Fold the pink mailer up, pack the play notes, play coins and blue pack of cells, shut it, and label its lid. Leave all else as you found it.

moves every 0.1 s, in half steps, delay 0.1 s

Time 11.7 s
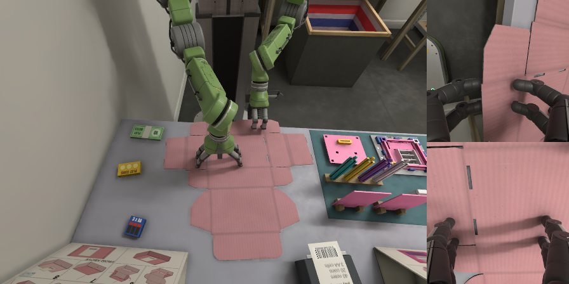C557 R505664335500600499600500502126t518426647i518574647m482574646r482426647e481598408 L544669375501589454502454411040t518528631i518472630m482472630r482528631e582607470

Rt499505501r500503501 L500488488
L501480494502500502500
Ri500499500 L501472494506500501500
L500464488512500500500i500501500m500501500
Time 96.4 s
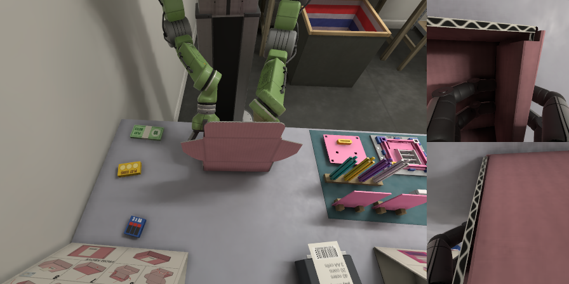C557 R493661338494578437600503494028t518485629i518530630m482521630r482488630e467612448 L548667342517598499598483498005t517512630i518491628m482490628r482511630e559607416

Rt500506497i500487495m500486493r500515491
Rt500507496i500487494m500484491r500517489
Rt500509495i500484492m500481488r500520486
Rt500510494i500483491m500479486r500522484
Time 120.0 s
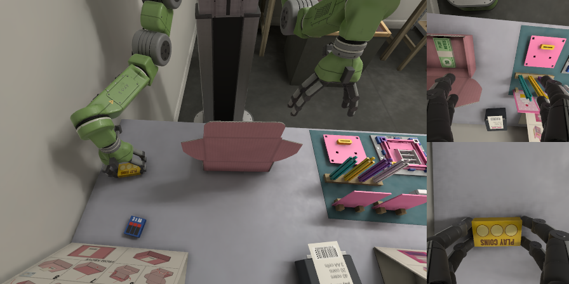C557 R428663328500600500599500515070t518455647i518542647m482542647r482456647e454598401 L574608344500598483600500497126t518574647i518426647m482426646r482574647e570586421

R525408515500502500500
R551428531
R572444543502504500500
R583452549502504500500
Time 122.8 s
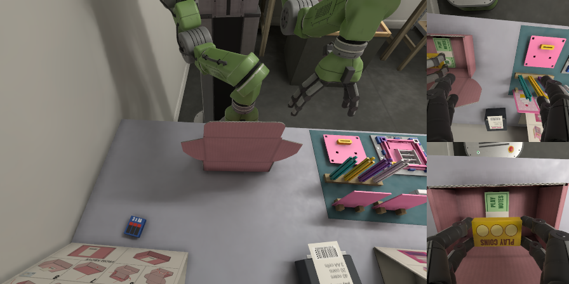C557 R521642344500600500600500497070t518455647i518542647m482542647r482456647e487601409 L574608344500598483600500497126t518574647i518426647m482426646r482574647e570586421

R495570497
R496570499
R498558500
R498540502
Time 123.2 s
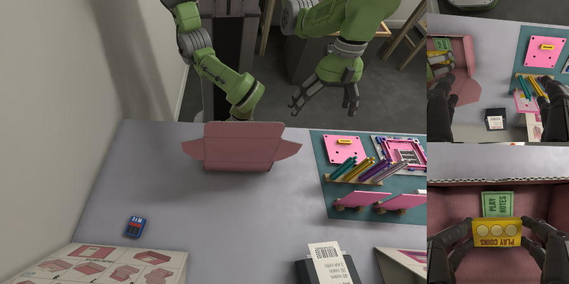C557 R521656343500600501600500497070t518455647i518542647m482542647r482456647e486603410 L574608344500598483600500497126t518574647i518426647m482426646r482574647e570586421

R499524504t500503499i500492499m500492499r500510499
Rt500501500i500500501m500500501r500500501
Rt500499500i500501500m500501500r500499500
Rt500498500i500502500m500502500r500499500
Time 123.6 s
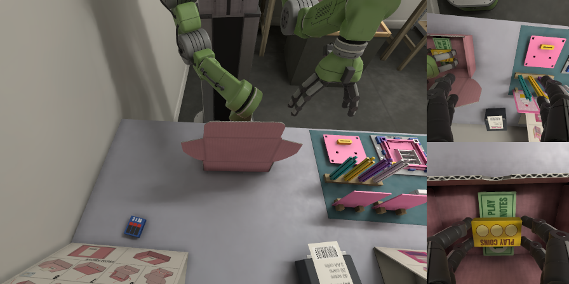C557 R521660343500600500600500497072t518455647i518543647m482543647r482454647e486604411 L574608344500598482600500497126t518574647i518426647m482426646r482574647e570586421

Rt500498500i500502500m500502500r500499500
Rt500497500i500503500m500503500r500498500
Rt500495500i500508500m500508500r500494500
Rr500495500
hold
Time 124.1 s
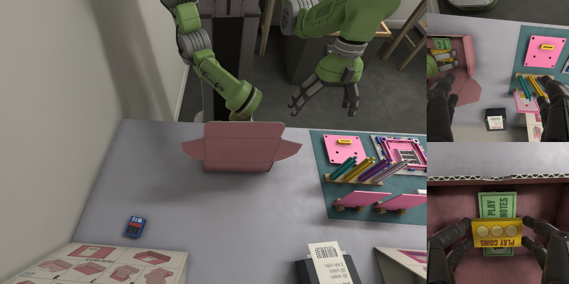C557 R521660343500600500600500497080t518451647i518547647m482547647r482452647e486604411 L574608344500598483600500497126t518574647i518426647m482426646r482574647e570586421

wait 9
R498500500
hold
hold
hold
R498454502t500508500i500496500m500495500r500504500
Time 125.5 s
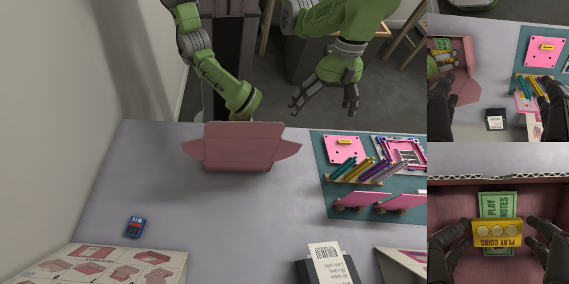C557 R520660343500600500600500497088t518448647i518552647m482552647r482448647e486604411 L574608344500598483600500497126t518574647i518426647m482426646r482574647e570586421

R496412503i500490500m500489500r500510500
R485392505498500500500t500506500i500489500m500489500r500511500
R467400511496500501500t500504500i500496500m500495500r500504500
R448408515494500501500t500504500i500496500m500497500r500504500
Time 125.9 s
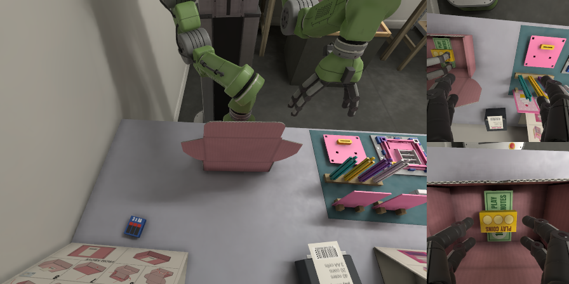C557 R519647343500600499600500497072t518456647i518544647m482543647r482456647e486603411 L575608344500598483600500497126t518574647i518426647m482426646r482574647e570586421

R434416517494500501500t500499499i500495499m500495499r500505499
R421424512494502501500t500501500i500498500m500498500r500502500
R413430505492502502500t500503500i500497500m500497500r500503500
R411432502492502502500t500509499i500492499m500492499r500508499
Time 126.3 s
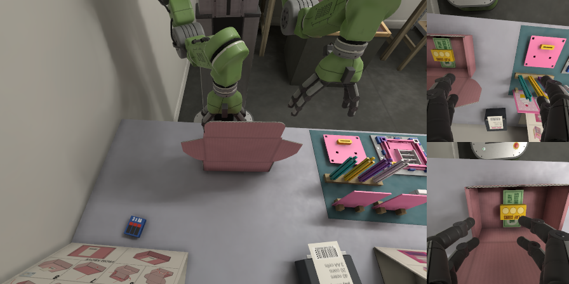C557 R507629345500600494600499496066t518457646i518539646m482539646r482461647e481599415 L574608344499598483600500497126t518574647i518426647m482426646r482574647e570586421

R408434500492502502500t500501500i500501500m500501500r500499500
R408434498492502502500i500503500
R409438492495502503500
R414454468496500503500t500499500i500502500
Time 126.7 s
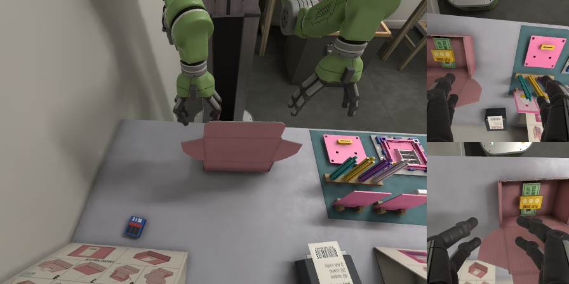C557 R489616345501599488600499495061t518461646i518538647m482537646r482462647e475590419 L574608344499598483600500497126t518574647i518426647m482426646r482574647e570586421

R421474440
R424484424498498502500
R428486425
R454488452498498502500
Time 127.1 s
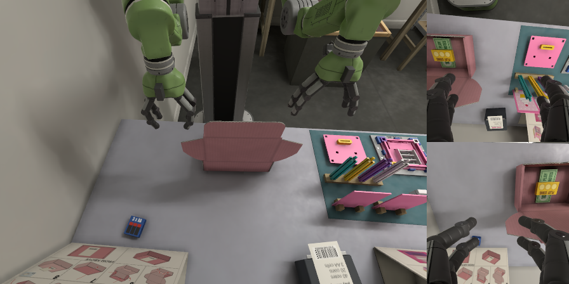C557 R472609334500599487600500496064t518460647i518540647m482539646r482460647e470584410 L574608344500598482600500497126t518574647i518426647m482426646r482574647e570586421

hold
R499496504
R501496506498500500500
B501500500
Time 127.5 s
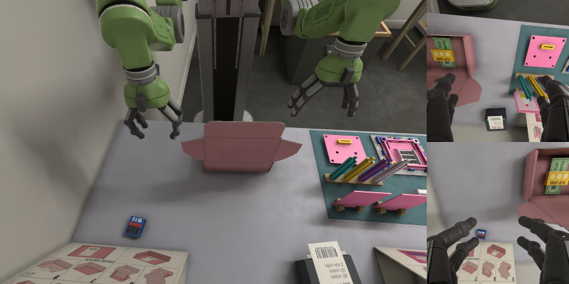C557 R466608328499599486600500497064t518460646i518540647m482539646r482460647e469582405 L574608344500598483600500497126t518574647i518426647m482426646r482574647e570586421

B507500500
B518500500
B531500500
B541500501
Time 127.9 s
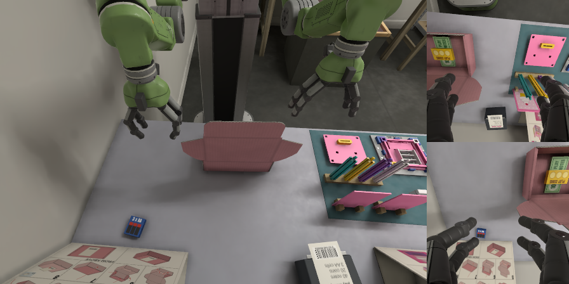C557 R466607326499599486600500497064t518460646i518540647m482539646r482460647e469582402 L574607342500598482600500497126t518574647i518426647m482426646r482574647e570586418

R500506490 B547500501
B548500501
B545500500
B537500500
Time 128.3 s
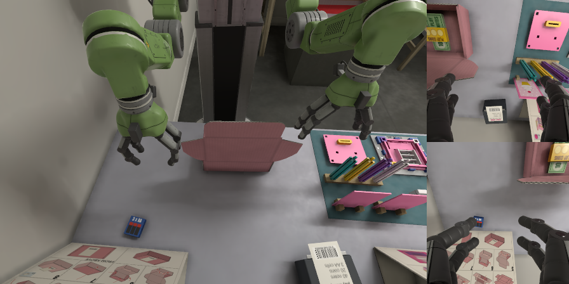C557 R467608306499599486600500497064t518460646i518540647m482539646r482460647e469582384 L575608323500598483600500498126t518574647i518426647m482426646r482574647e571586400

B526500500
B512500500
hold
hold
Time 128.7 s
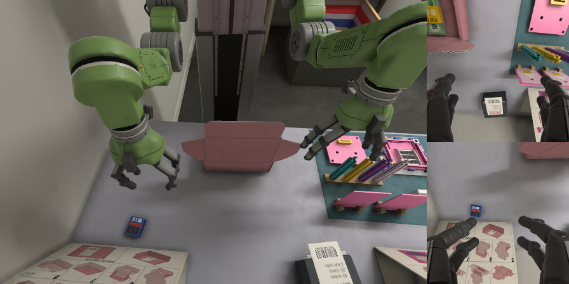C557 R467609295499599486600500497064t518460646i518540647m482539646r482460647e469582373 L575608311500599483600500498126t518574647i518426647m482426646r482574647e571586389

hold
hold
hold
hold
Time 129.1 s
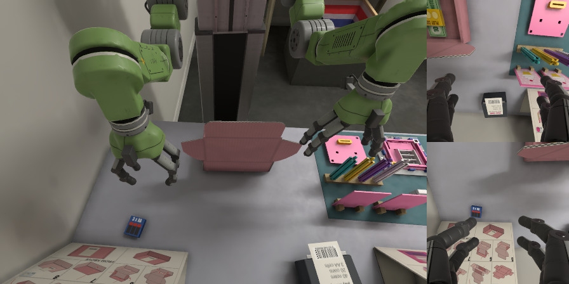C557 R467607297499599486600500497064t518460646i518540647m482539646r482460647e469582373 L575608313500598482600500498126t518574647i518426647m482426646r482574647e571586389

hold
hold
hold
hold
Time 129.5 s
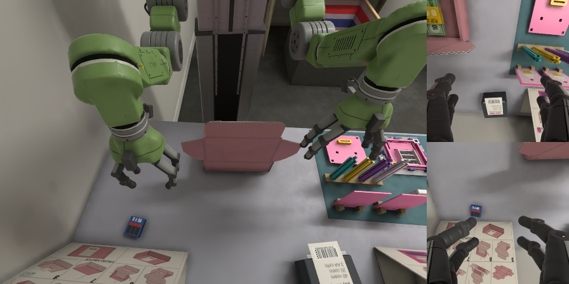C557 R467608295499599486600500497064t518460646i518540647m482539646r482460647e469582373 L575608312500598483600500498126t518574647i518426647m482426646r482574647e571586389

R470520484504508499500e488498482
R440542463508514498500e477494466
R424552454510518498500e469494457
R422550456508520498500
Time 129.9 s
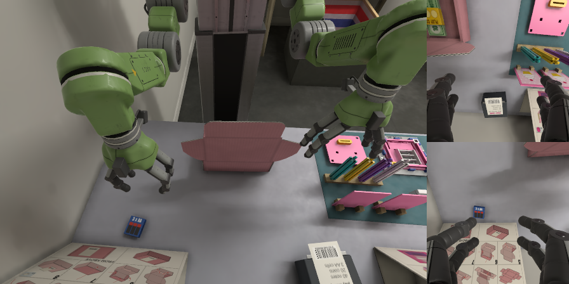C557 R462612293499599489600500492064t518460646i518540647m482539646r482460647e467582369 L576608312500598482600500498126t518574647i518426647m482426646r482574647e571586389

R422548458506520499500
R427550462506518499500
R448566474506512499500
R473582487504506499500
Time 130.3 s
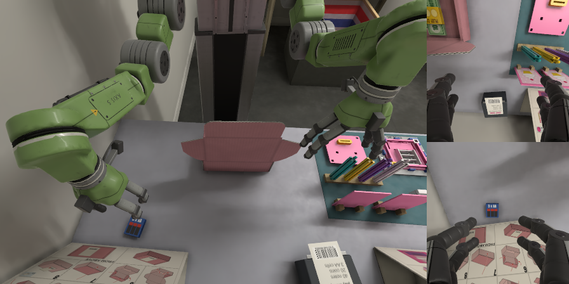C557 R446623283500600496598500479064t518460646i518540647m482539646r482460647e460581359 L575608312500598482600500498126t518574647i518426647m482426646r482574647e571586389

R491594498502502500500
R498596500500502500500
R503586504500500500500
R503572504
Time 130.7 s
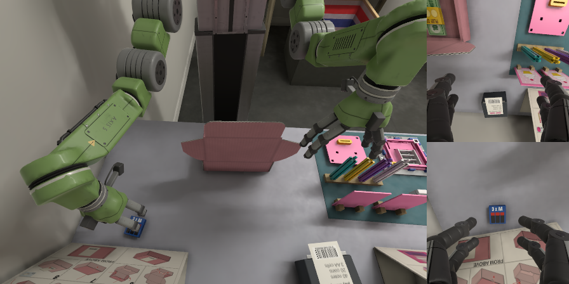C557 R442641282501600500597499476064t518460646i518540647m482539646r482460647e459585357 L575608312500598482600500498126t518574647i518426647m482426646r482574647e571586389

R500562502
R500554502
R500534502
hold
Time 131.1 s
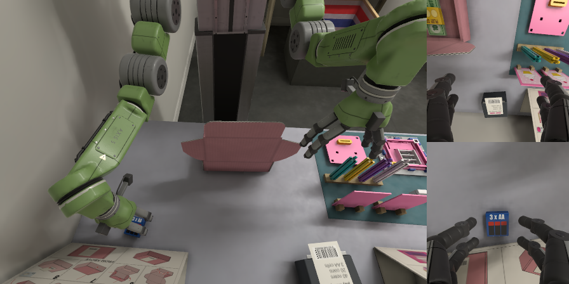C557 R443655282501600500597500476064t518460646i518540647m482539646r482460647e459588357 L575608312500598482600500498126t518574647i518426647m482426646r482574647e571586389

hold
hold
hold
hold
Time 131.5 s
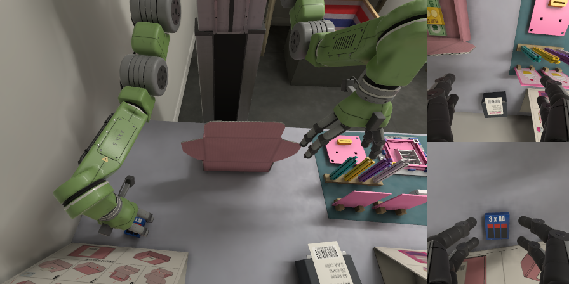C557 R443657282500600500597499476064t518460646i518540647m482539646r482460647e459589357 L575608312500598482600500498126t518574647i518426647m482426646r482574647e571586389

R502498502
hold
hold
hold
R500512500
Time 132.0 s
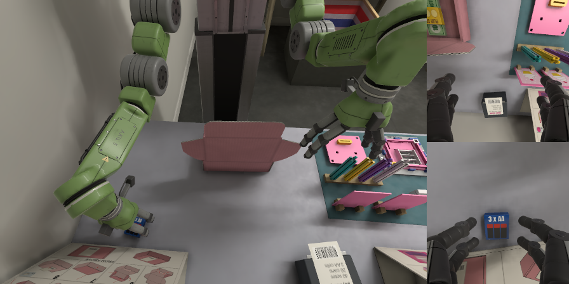C557 R443657281500600500597500476064t518460646i518540647m482539646r482460647e459589357 L575608312500598483600500498126t518574647i518426647m482426646r482574647e571586389

R498526498
R498532498
R498528500
R500518502
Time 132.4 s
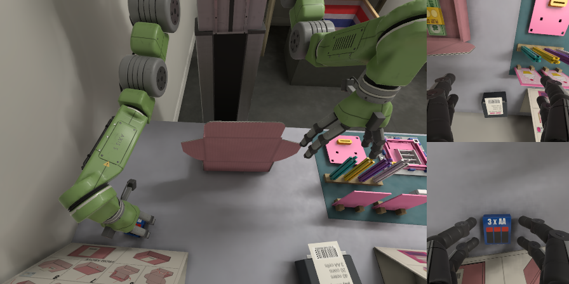C557 R442662281500600500597500476064t518460646i518540647m482539646r482460647e458589356 L575608312500598482600500498126t518574647i518426647m482426646r482574647e571586389

hold
hold
Rt500503500i500497500m500497500r500503500
Rt500508500i500492500m500492500r500508500
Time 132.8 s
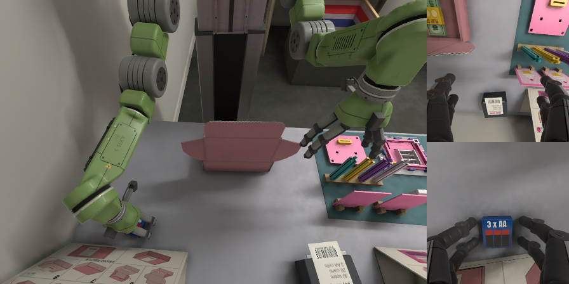C557 R442664281500600500597500476064t518460646i518540647m482539646r482460647e458589356 L575608312500598482600500498126t518574647i518426647m482426646r482574647e571586389

Rt500512500i500488500m500488500r500512500
Rt500512500i500488500m500488500r500512500
hold
Rt500503499i500494499m500495499r500506499
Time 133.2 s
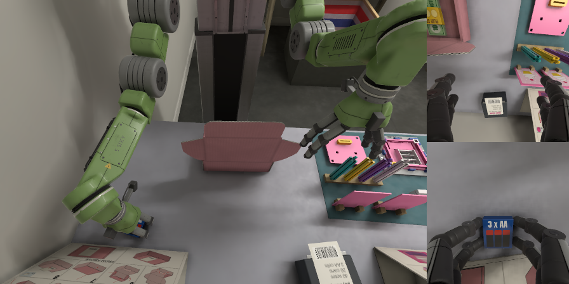C557 R442664281500600500597500476043t518471647i518530647m482529647r482470647e458589356 L575608312500598483600500498126t518574647i518426647m482426646r482574647e571586389

Rt500507498i500488497m500488497r500512497
Rt500511497i500483495m500483495r500517495
Rt500511497
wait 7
R500456502
R500416502
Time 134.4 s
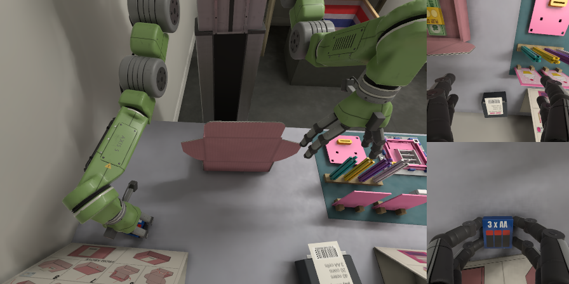C557 R442664281500600500597500476041t518472646i518529646m482528646r482471647e458589356 L575608312500598483600500498126t518574647i518426647m482426646r482574647e571586389

R500392500
R501392504500498500500
R500390502498500500500
R503394504498500500500
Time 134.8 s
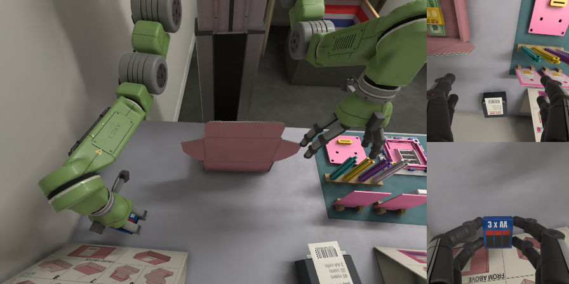C557 R442645281500600499597499477041t518472646i518529646m482528646r482471647e459587357 L575608312500598483600500498126t518574647i518426647m482426646r482574647e571586389

R510402510496498501500
R523410522496494501500
R543426542494490501500
R560438557494486501500
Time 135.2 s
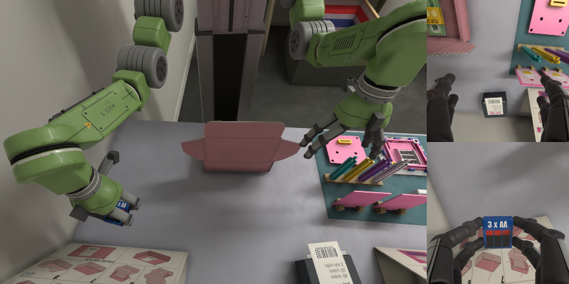C557 R444626283500600495598499478041t518472646i518529646m482528646r482471647e460583359 L575608312500598483600500498126t518574647i518426647m482426646r482574647e571586389

R568448566494484501500
R570448566494482501500
R568450566494482501500
R565454560494484501500
